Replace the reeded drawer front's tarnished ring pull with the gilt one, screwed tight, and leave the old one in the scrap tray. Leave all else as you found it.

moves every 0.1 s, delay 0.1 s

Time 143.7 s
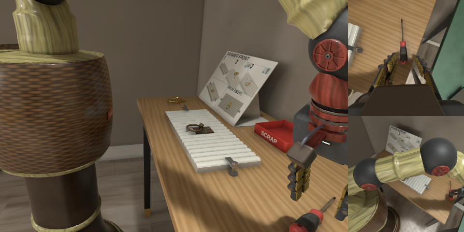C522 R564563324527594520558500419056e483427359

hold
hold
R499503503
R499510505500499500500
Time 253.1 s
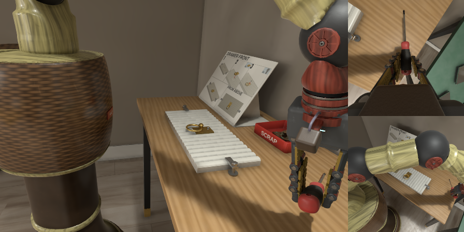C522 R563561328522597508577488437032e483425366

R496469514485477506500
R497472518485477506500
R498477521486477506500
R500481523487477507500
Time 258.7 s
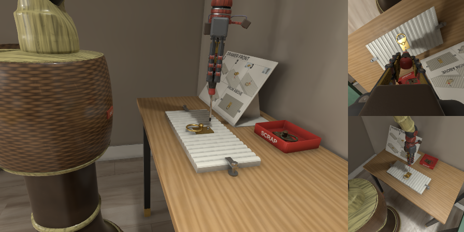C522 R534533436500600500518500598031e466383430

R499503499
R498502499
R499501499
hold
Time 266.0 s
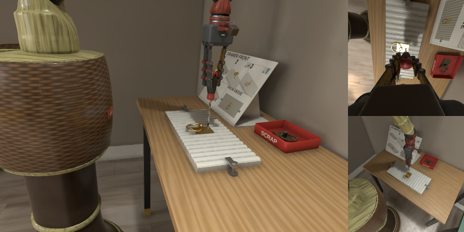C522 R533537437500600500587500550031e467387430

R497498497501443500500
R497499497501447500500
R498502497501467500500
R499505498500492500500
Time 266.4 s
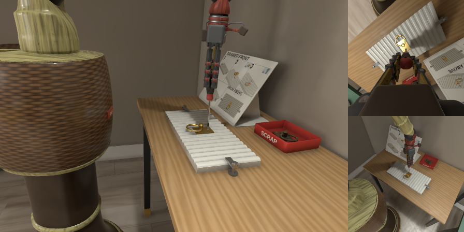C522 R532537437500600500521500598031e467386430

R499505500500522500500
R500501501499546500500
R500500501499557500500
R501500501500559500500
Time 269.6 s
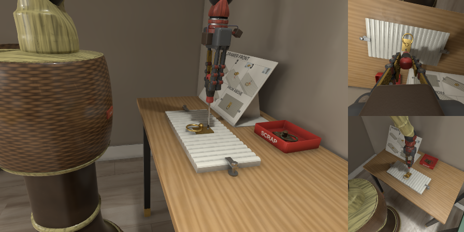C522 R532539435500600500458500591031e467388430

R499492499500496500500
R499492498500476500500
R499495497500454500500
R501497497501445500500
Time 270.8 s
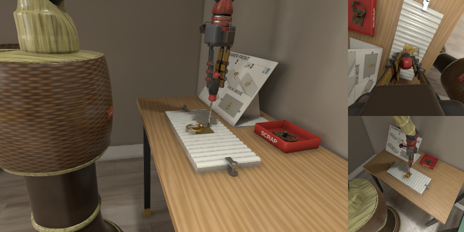C522 R534537435500600499425500434031e467388429

R501498501501443500500
R500498502500443500500
R499498502500443500500
R498498502500443500500
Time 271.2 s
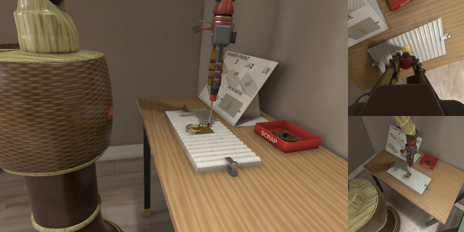C522 R535537436500600500501500400031e468388430

R498498501501443500500
R498498501501443500500
R497498501501444500500
R496498501500443500500
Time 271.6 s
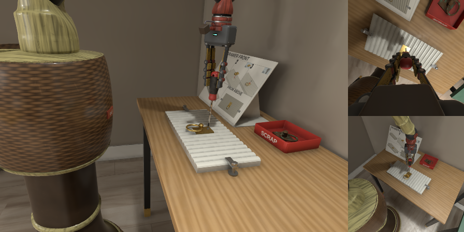C522 R535537437500600500577500436031e467388430

R496498501500443500500
R496499500500443500500
R496499499501447500500
R497503499501467500500
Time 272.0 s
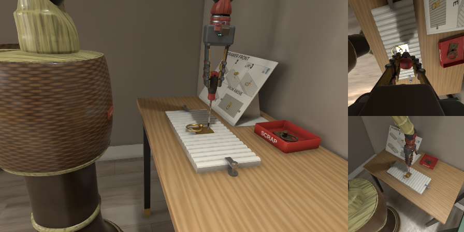C522 R534537437500600499599500516031e467388431

R499506499500492500500
R500504499500522500500
R501501499500545500500
R501500498500555499500
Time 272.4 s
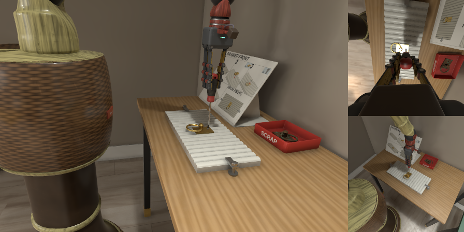C522 R534539437500600500595500530031e468389431

R501500498500557499500
R501500497500558500500
R501500497500558500500
R500500496499557500500
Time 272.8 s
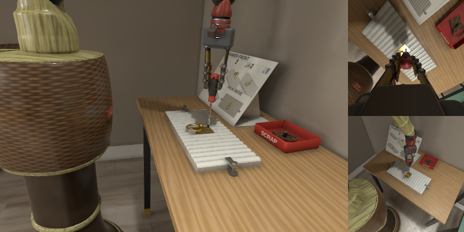C522 R535539437500600500586500449031e468389430

R500500496499557500500
R499500495500558500500
R498500495499558499500
R497500496499557499500
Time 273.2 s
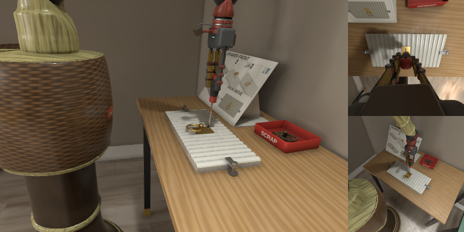C522 R535539436500600500518500402031e469390430

R497500496499557500500
R497500497499557500500
R496500497499557500500
R495500498499558500500
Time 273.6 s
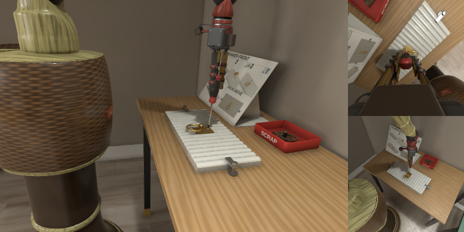C522 R535539435500600500437500422031e468389429

R495500498500558500500
R495500499500557500500
R495500500499557500500
R496500501499557500500
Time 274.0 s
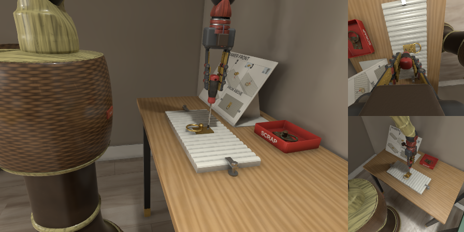C522 R533539434500600500400500497031e467389429

R496500501500558500500
R497500501500558500500
R497500501500553500500
R498500500500533500500
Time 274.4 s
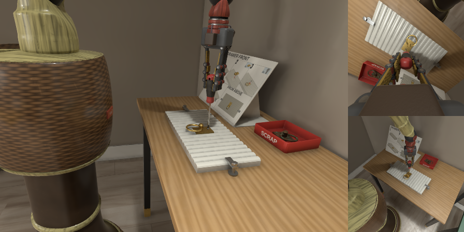C522 R532539435500600499432501574031e467389430

R498500499500512500500
hold
R498500499
R498499499
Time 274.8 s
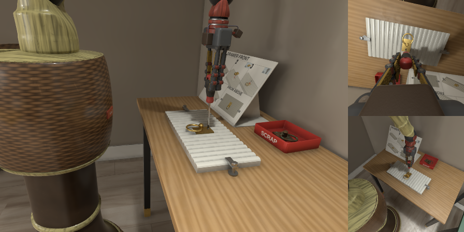C522 R532539435500600500457500590031e467389430

R498495499
R499492499500496500500
R499492498501476500500
R499496497501454500500
R501498496500445500500
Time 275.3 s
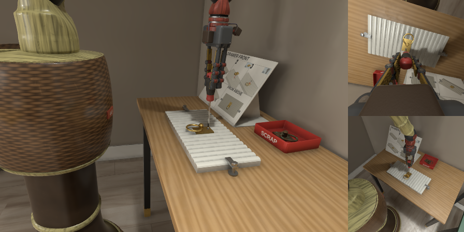C522 R532538435500600500444500583031e466388429

R502498497500444500500
R502498498501443500500
R501498498501443500500
R501498499500443500500
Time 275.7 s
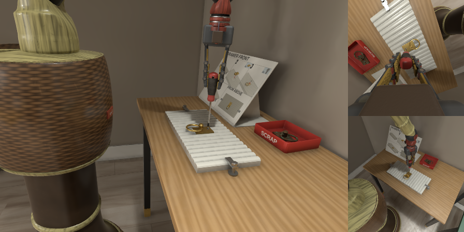C522 R533538434500600500401500513031e466388429

R502498499500443500500
R502498500500443500500
R502498501501443500500
R501498501501443500500
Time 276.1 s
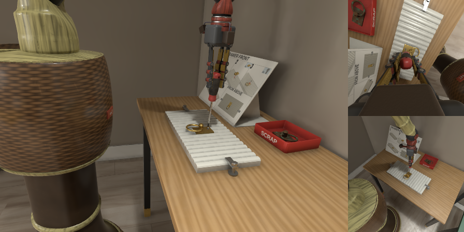C522 R534538434500600500426500433031e467388429

R500498501500443500500
R499498502500443500500
R499498502500443500500
R499498502501443500500
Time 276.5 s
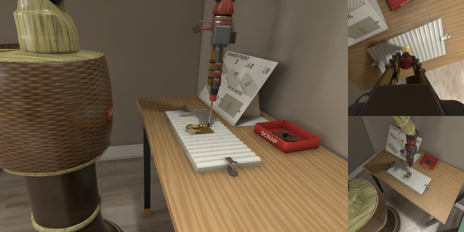C522 R535538436500600499502499400031e467389430

R498498501501443500500
R498498501501443500500
R497498501500443500500
R496498501500443500500
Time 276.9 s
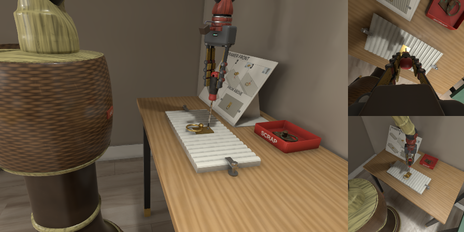C522 R535538437500600500577500436031e467389430

R496499501500443500500
R496499500501443500500
R496499499501447500500
R497502498501467500500
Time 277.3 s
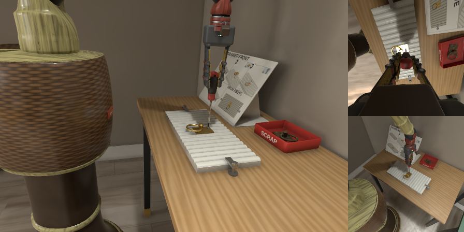C522 R534538437500600499599500517031e466388431

R498506498500492500500
R500505499500522500500
R501501500500546500500
R502500499499556500500
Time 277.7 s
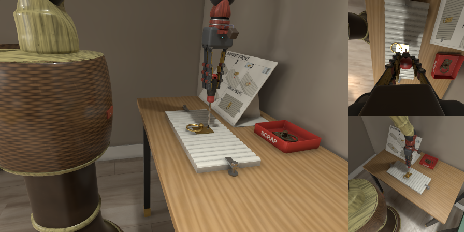C522 R534540437500600500595500531031e467389430

R501500498500557499500
R501500497500557499500
R501500496500558499500
R501500496500558500500
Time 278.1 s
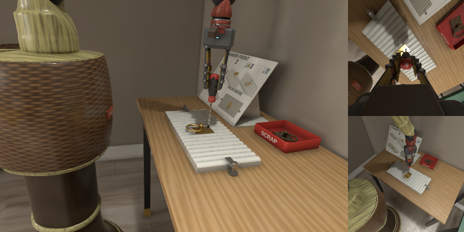C522 R535540437500600500587500451031e468390430

R500500496499558500500
R499500496499558500500
R498500496499558499500
R497500496499558499500
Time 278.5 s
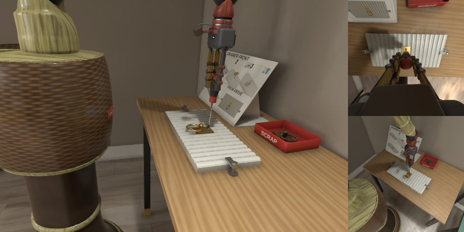C522 R535540436500600500519500402031e468390430

R497500496499558500500
R497500496499558500500
R496500497499558500500
R495500498499557500500
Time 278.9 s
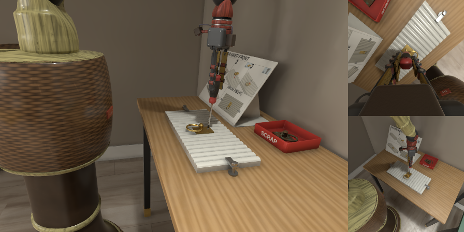C522 R535540435500600500437500422031e468390429

R495500498499557500500
R496500499499558500500
R496500499500558500500
R496500500500558500500
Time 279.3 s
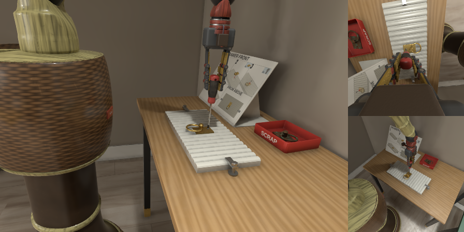C522 R534540434500600500400500496031e467389429

R496500501500558500500
R496500502499558500500
R497500502500554500500
R498500500500534500500
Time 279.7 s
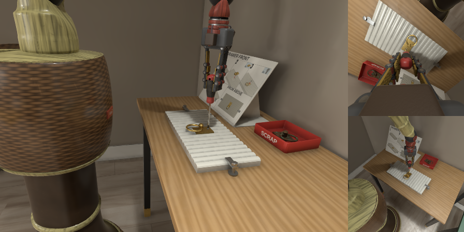C522 R532540435500600499432501574031e466389429

R498500499
hold
hold
R498495499
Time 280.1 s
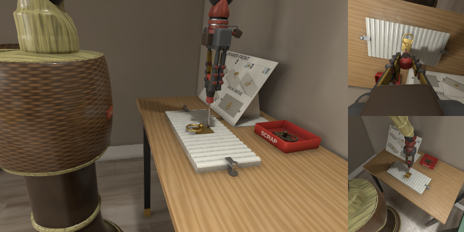C522 R532540435500600500457501590031e466389430

R499492499500496500500
R499492498500476501500
R500495497500455501500
R501497497501445500500
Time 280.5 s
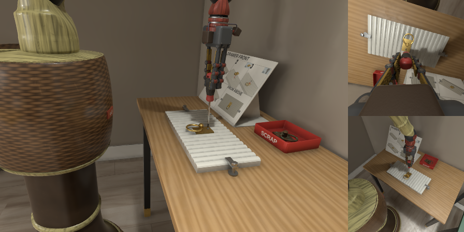C522 R532538435500600499443500582031e465388429

R502498497501443500500
R502498497501443500500
R501498498500443500500
R501498499500443500500
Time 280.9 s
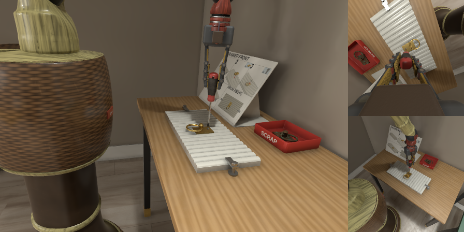C522 R533538434500600500401500513031e466388429

R501498500501443500500
R502498500501443500500
R502499500500443500500
R501499501500443500500
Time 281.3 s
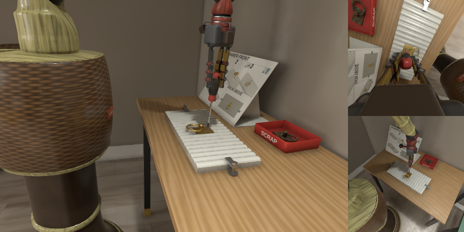C522 R534538435500600500426500433031e466389429

R500498502501443500500
R500498502501443500500
R499498502500443500500
R499498501500443500500
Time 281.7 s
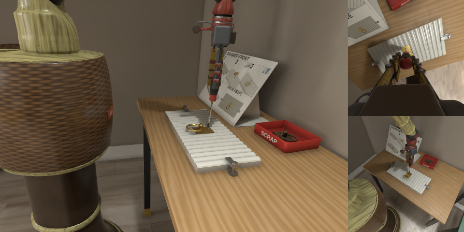C522 R535538436500600500502500400031e467389429

R498498501501443500500
R498498501501444500500
R497498501500444500500
R496498501500443500500
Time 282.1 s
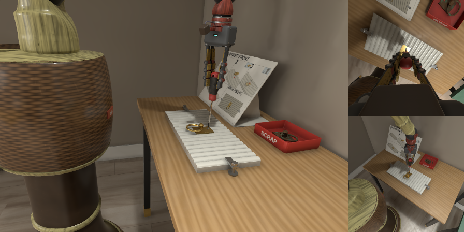C522 R535538437500600500577500436031e467389430

R496498501501443500500
R496498500501443500500
R496499499501447500500
R497503499500467500500
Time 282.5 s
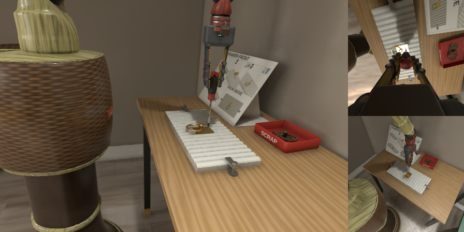C522 R534538437500600500599500517031e466389430

R499506499500492500500
R500504499500521500500
R501501499500545499500
R501500498500556499500
